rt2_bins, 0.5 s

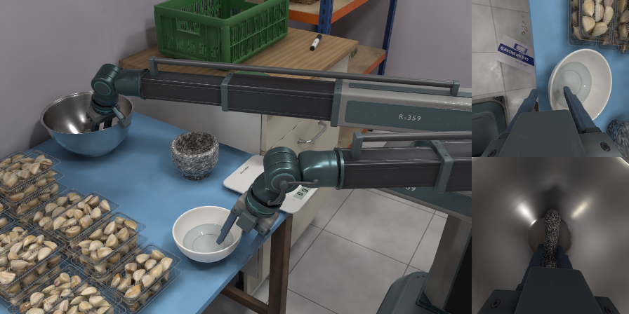R 329 -1041 43, -7 -43 -90, -99 16 0, 26. L 477 -466 40, 13 -37 -92, 2 -93 38, 54. Camera 1052 -56 746, -68 -47 -56, -57 82 -1

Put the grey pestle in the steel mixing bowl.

0 128 128 128 129 128 128 102 128 128 128 128 128 128 210
